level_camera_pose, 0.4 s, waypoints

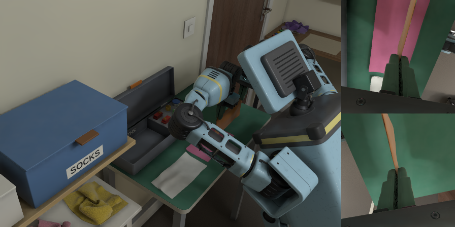R 363 820 1286, -4 100 3, -80 -5 59, 2. L 246 821 1135, -4 100 3, 79 5 -61, 2. Base. Camera 966, 3 59 81, 100 -6 0
R591705571496600503420495559002 L562705534496600503579505439002 B500500500

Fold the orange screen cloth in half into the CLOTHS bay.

R591705572496600503420495559004 L562705534496600502579505439003 B500500554
